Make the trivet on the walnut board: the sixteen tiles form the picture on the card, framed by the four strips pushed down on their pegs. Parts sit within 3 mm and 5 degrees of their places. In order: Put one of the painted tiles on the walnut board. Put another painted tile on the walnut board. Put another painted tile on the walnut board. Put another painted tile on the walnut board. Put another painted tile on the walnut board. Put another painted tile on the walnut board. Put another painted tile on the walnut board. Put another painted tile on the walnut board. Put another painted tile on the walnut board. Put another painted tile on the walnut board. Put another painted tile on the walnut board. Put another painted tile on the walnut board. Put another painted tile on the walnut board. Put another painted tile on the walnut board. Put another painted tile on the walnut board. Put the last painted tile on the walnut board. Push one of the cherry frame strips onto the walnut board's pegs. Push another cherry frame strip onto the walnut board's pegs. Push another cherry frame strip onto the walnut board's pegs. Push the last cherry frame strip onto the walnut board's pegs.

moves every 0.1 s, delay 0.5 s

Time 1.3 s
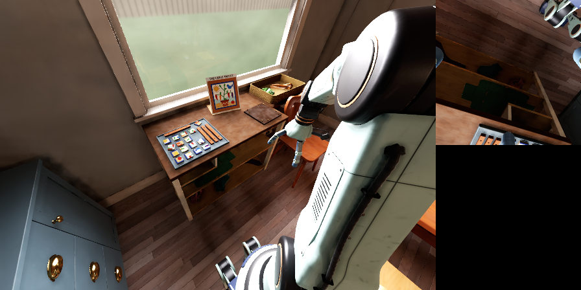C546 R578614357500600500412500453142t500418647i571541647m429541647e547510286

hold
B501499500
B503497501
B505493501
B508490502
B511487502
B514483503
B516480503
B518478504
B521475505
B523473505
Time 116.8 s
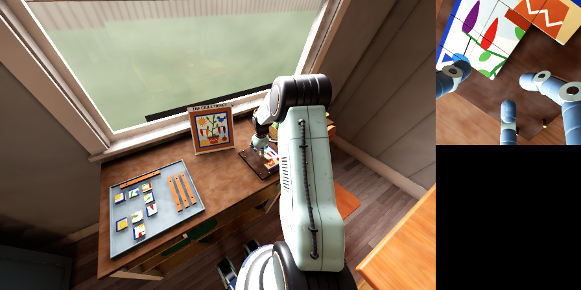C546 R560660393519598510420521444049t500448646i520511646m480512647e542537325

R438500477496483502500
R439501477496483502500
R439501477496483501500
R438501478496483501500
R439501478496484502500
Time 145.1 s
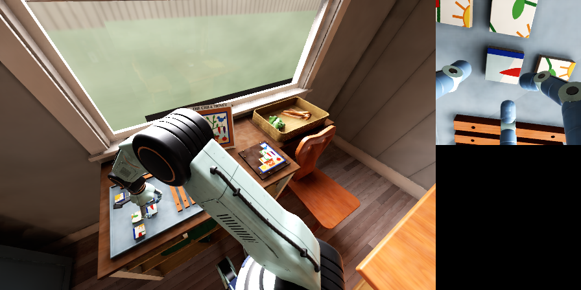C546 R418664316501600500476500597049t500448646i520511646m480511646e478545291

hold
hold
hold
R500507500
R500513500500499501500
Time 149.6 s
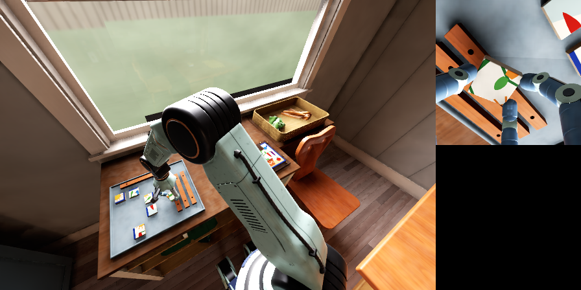C546 R446662333498600499421499561044t500454646i519512648m482513648e495534300

R556499530500482499500
R556500531501482500500
R558500532501482500500
R558501532500482500500
R557501531500482500500
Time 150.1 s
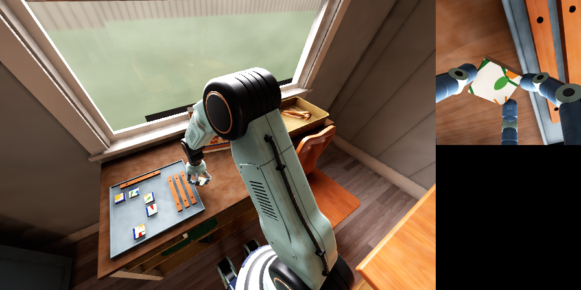C546 R481661351498600498404498528044t500454646i519512648m482513648e514529308

R557501531500482500500
R557502531501482500500
R556502531501482500500
R554502530501483500500
R547502525501486500500
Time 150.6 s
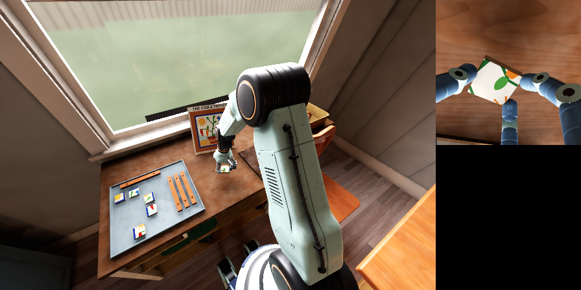C546 R509661366497600497400497498044t500454646i519512648m482513648e525530315

R538502520500488499500
R527502514500491499500
R517502509501495500500
R509501506501497500500
R505501503
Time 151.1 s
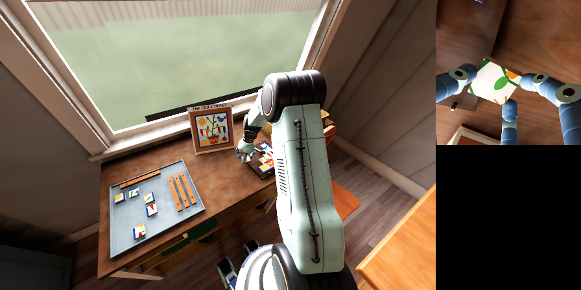C546 R541662382496600497407496464044t500454646i519512648m482513648e540536324

hold
hold
hold
R499504500
R499509500
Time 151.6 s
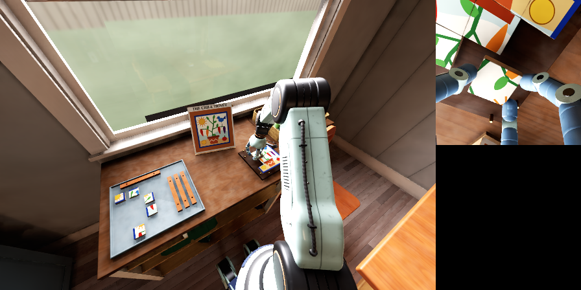C546 R555663390497600496413495451044t500454646i519512648m482513648e547541328

R500511500
R500510500
R500508500
R500504500501499500500
R501502500
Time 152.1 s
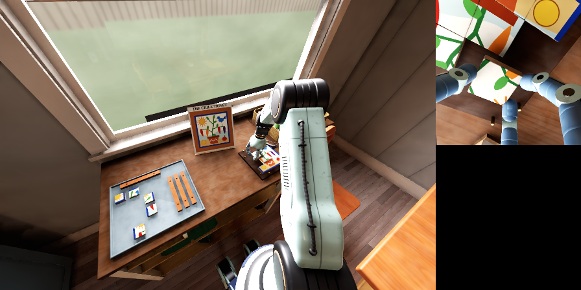C546 R555664390497600497413496451044t500454646i519512648m482513648e547541329

R501501499500500500500
hold
hold
Rt500494500i503500499m497499499
Ri503499500m497498500
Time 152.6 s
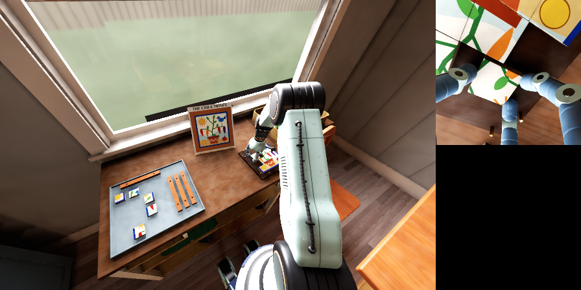C546 R555668390497600497413496450044t500454646i519512648m482513648e547544330

Rt500493500i503498499
Ri502499499m499499499
Rt500499500i500500499m500500499
Rt500501500i498501499m501501499
hold
hold
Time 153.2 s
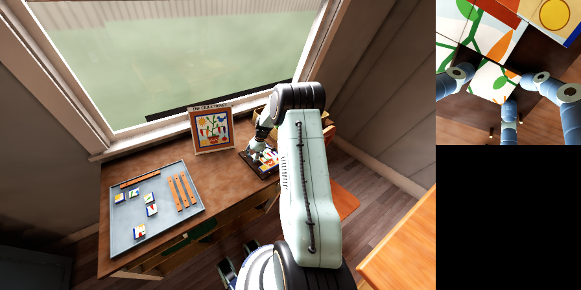C546 R555669389497600497413496450048t500451646i520512648m480512647e547544330

hold
R500499500505500492500
R500498499509500485500t500499500
R501498500510500485500
R505499502508500488500
R508500504504500493500
R509500504
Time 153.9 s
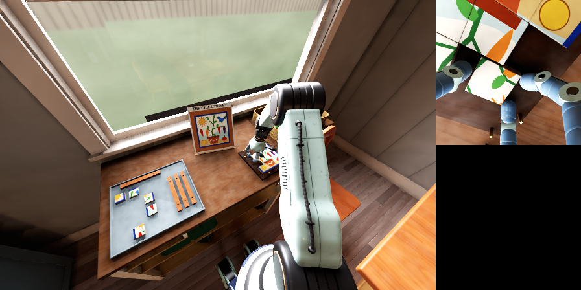C546 R555669389502600500413502450049t500448646i520512646m480512647e545543329

R507500503
R505500502
hold
R501500501
hold
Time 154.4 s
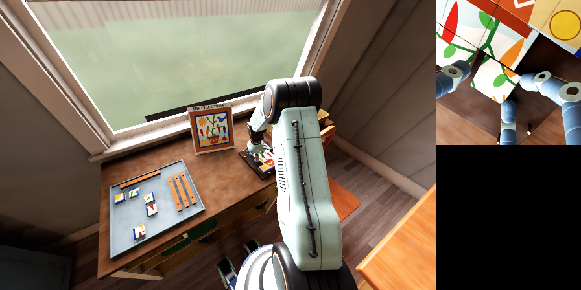C546 R558668391519598511415522451049t500448646i520512646m480512647e541540327

hold
R499496499
R498492499
R498485499
R498480499
R495486496
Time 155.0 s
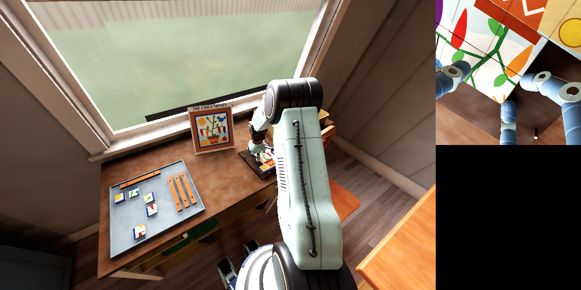C546 R560668391519598511415522451049t500448646i520512646m480512647e542541328

R490494494
R480498489
R470498483499500501500
R458498476499500502500
R450499471499500503500
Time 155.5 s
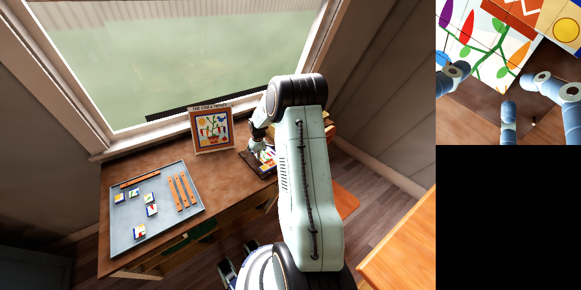C546 R559661391519597511415522451049t500447646i520512646m480512647e541536324

R447499469498501503500
R446499469
R445500469498501502500
R446501469498501503500
R446501469498500503500
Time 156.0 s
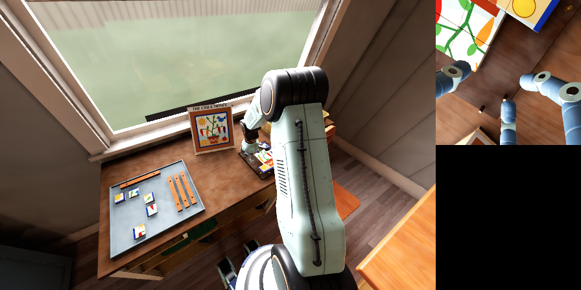C546 R543659382518598510415521451049t500447646i520512646m480512647e533531318

R446500470498500503500
R445501469498501503500
R445502469498501503500
R447503470498500503500
R446503469498500504500
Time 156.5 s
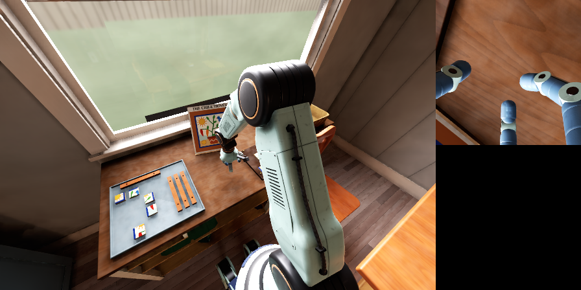C546 R516659366515599508414517452049t500447646i520512646m480512647e523528311

R446502469
R444502469498501503500
R444504469498501503500
R445504469498501503500
R445504469498500503500
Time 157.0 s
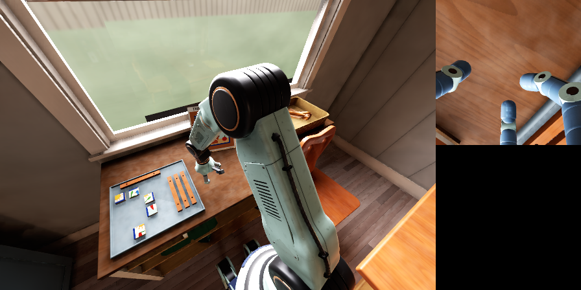C546 R483660348510599505413511452049t500447646i520512646m480512647e508528304

R446504470499500504500
R445505469499501504500
R447505470498501503500
R455505474
R465504480499500502500
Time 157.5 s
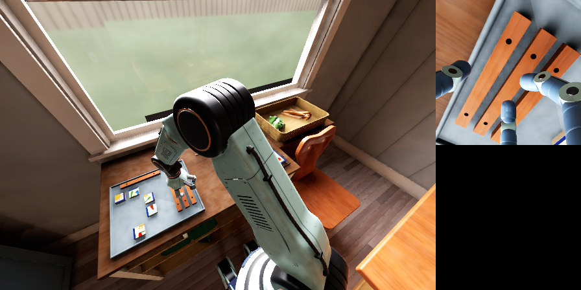C546 R452662331506600503412507454049t500447646i520512646m480512647e494533297

R475503487499500502500
R484502491499500502500
R491502495
R495501497
hold
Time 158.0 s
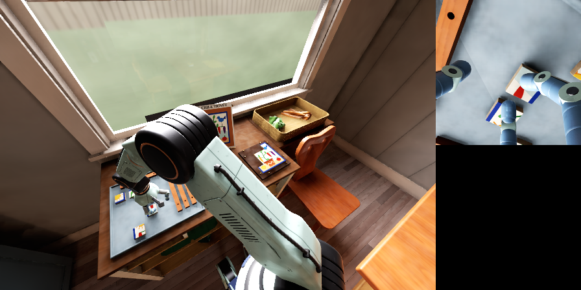C546 R425664316502600501411502454049t500447646i520512646m480512647e481542291

hold
hold
R500506501
R500511501
R500512500
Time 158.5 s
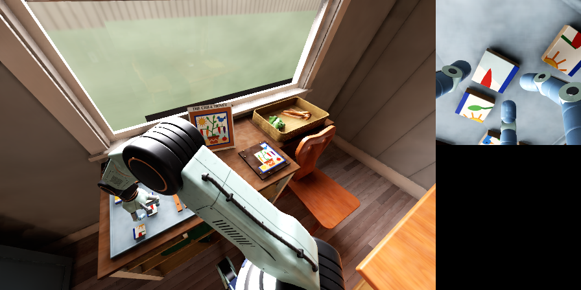C546 R418665312500600500411500454049t500447646i520512646m480512647e479544290

R500510500
R500507500
R500505500
hold
hold
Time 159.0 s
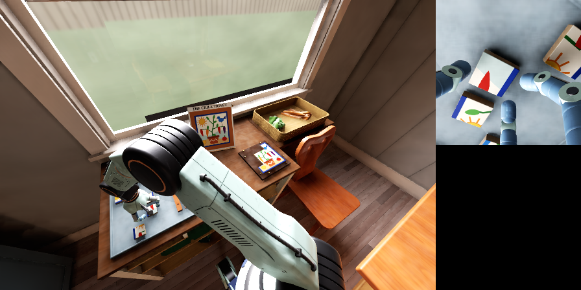C546 R418668312500600500411500454049t500447646i520512646m480512647e478545291

R500500500
hold
Rt500506500i498499500m502499500
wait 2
Rt500505500i498499500m501499500
Rt500505500m501498500
Ri499498500
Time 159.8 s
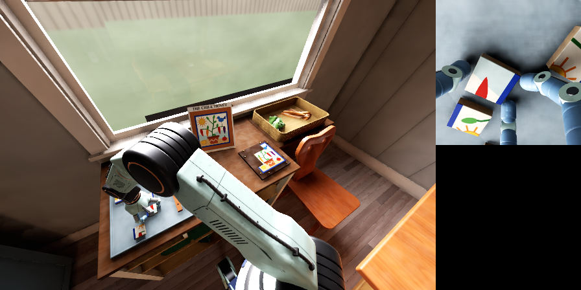C546 R418671312500600500411500454049t500447646i520512646m480512647e476547291

Ri499497500m501497500
Ri500496500
hold
Ri500496500m500497500
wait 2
R500495500
R500489500
R500485500
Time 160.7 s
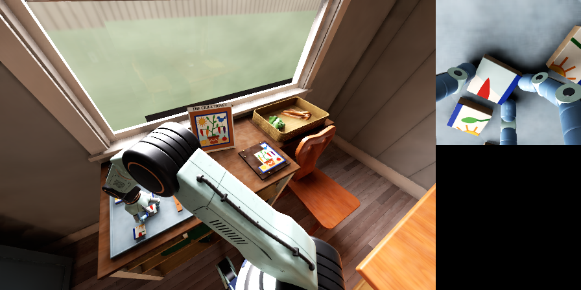C546 R418671312500600500411500454043t500453647i518511647m482511647e477547291

R500484500
R500490500
R500496500
hold
hold
R505499503
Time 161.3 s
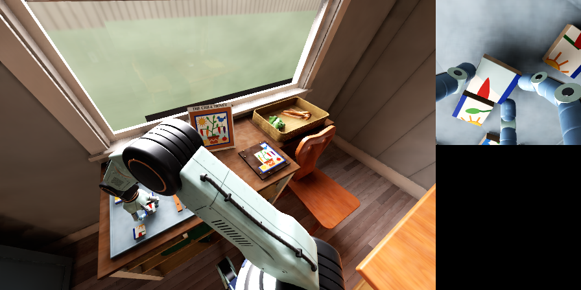C546 R418666312500600500411500454043t500453647i518510648m481511648e478545291

R511498506
R521497510
R531497515
R543496521
R552496525500499500500
R555496526
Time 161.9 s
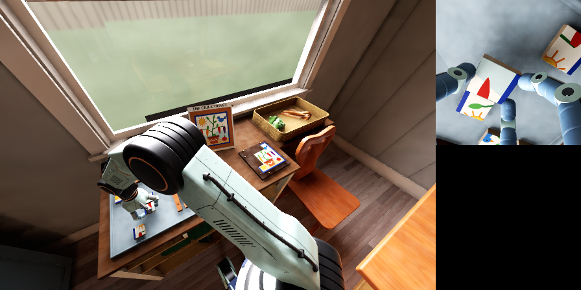C546 R419664313500600500411500454043t500453647i518510648m481511648e480543290

R557496527
R557497527
R555498527500499500500
R556498527
R555498526
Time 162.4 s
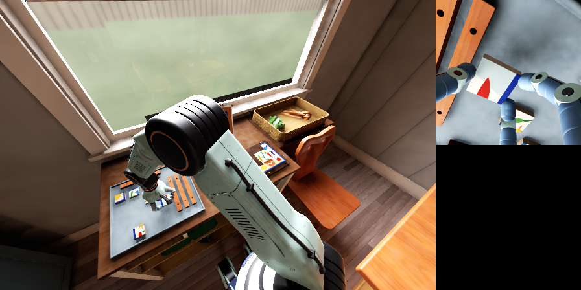C546 R438663322499600500411499454043t500453647i518510648m481511648e490535295

R556498527
R555499527500499499500
R555500527
R555500527501499499500
R556500527
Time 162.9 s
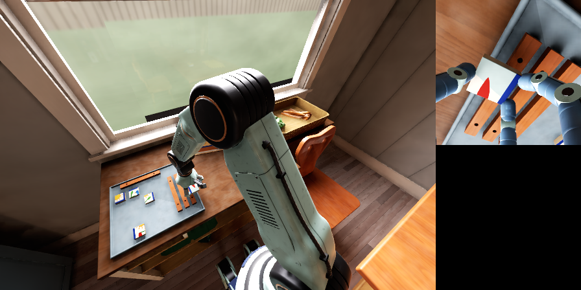C546 R472661338498600500412498453043t500453647i518510648m481511648e509526302

R556501527
R556501528500499499500
R555502527
R556502527
R555502527
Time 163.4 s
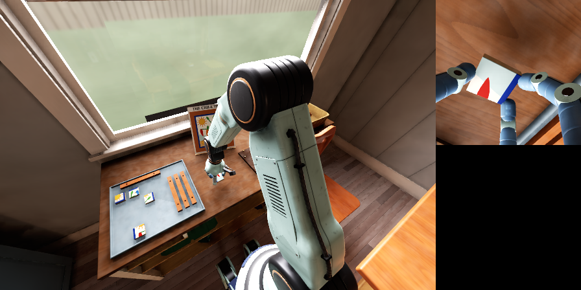C546 R500660351498600500413498452043t500453647i518510648m481511648e521525307

R546502523
R535503517501499500500
R525502512
R517501508500500499500
R510501505
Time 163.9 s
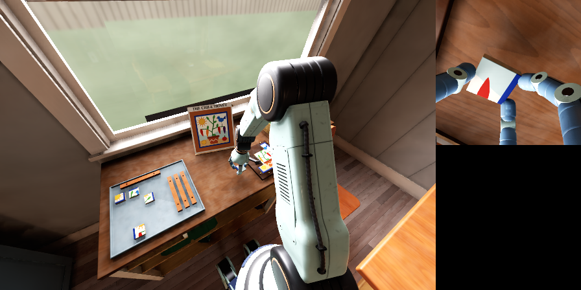C546 R531661365498600500413498451043t500453647i518510648m481511648e534528314

R505501503
hold
hold
hold
R500505500
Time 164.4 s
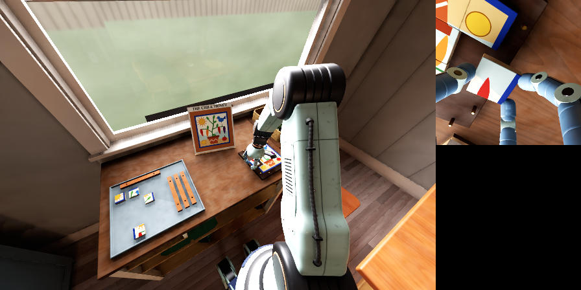C546 R550662374498600500413498450043t500453647i518510648m481511648e543532320

R500510499
R500511500
R500510500
R500508499
R500505499
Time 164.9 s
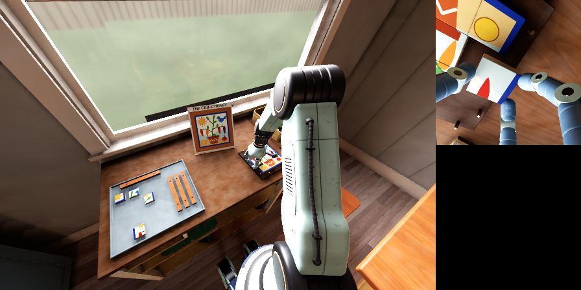C546 R551663374499600500413499450043t500453647i518510648m481511648e543532320

hold
R500501500
hold
hold
hold
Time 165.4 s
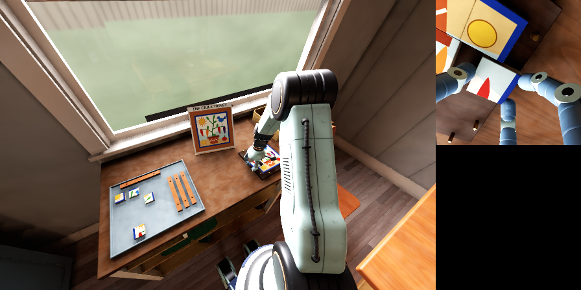C546 R551668374499600500413499450043t500453647i518510648m481511648e544535323

Rt500493500i501502500m498501500
hold
Rt500493500
Rt500497500i502501500m499501500
Rt500501500
Rm500500499
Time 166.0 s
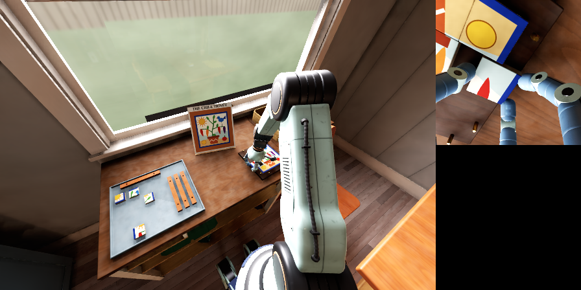C546 R551669374499600500413499450044t500452647i518510648m481511648e544535323

Ri500500499
Rm501500499
Ri500499499
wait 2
R500499499503500493500
R500498499506500486500
R502498501508500486500
R506499503507500488500
R509500504504500493500
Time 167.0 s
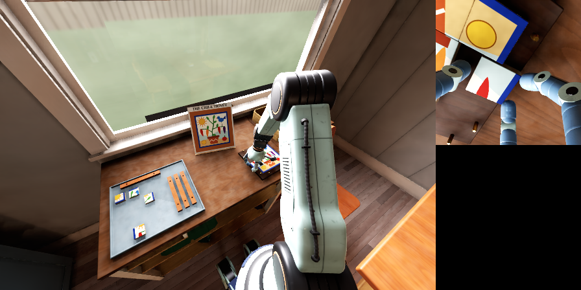C546 R551669374499600500413499450050t500447647i520511647m480512647e544535323

R509500504
R507500503
R505500503
R503500502
hold
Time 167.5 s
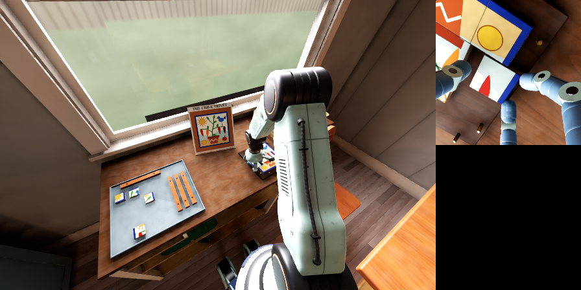C546 R553668375519598510416521451050t500447647i520511647m480512647e538533321

Ri499500500
hold
R500499500
R499496499
R498492499
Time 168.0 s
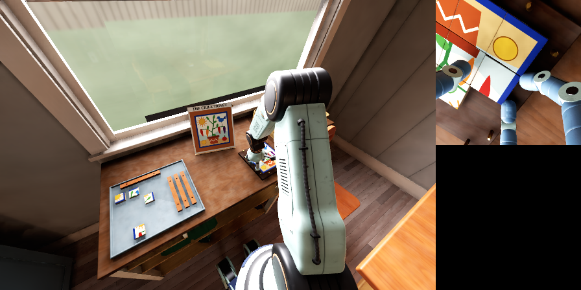C546 R556668376520597511416522451050t500447647i520511647m480512647e539534322

R499485499
R499480498i501500500
R495486497
R489494494
R480498488500500501500
R469499481499500502500
R458499474499501502500
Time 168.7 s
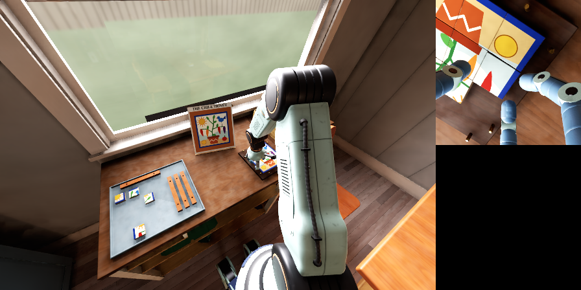C546 R555663376520597511416522451049t500447647i519511647m480512647e539530318

R449498469499501502500
R444499466498500502500
R445500466498500503500
R444500466498501503500
R445500467498501503500
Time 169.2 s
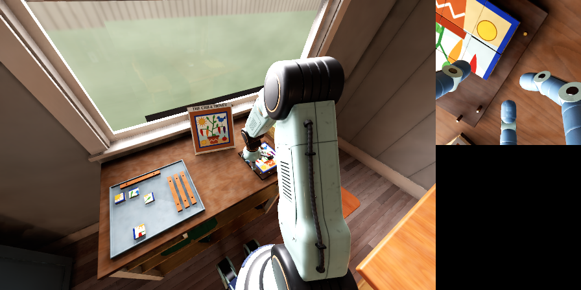C546 R544660369518598510415521451050t500447647i520512647m480512646e533526312

R444501466498500503500
R444501466498500503500
R444501466498501504500
R445502466
R444502466498501503500
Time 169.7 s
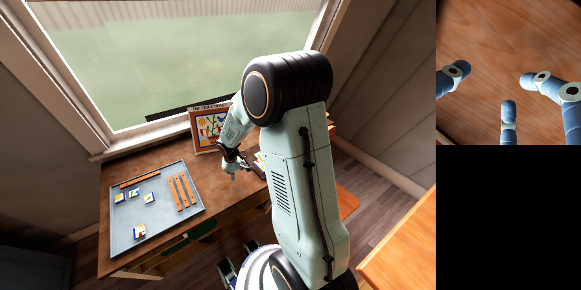C546 R514659351515599508414517452050t500447647i520512647m480512647e521523304

R443502466498500504500
R444503466498500504500
R443503466498501503500
R444504466498501503500
R444504467498500503500
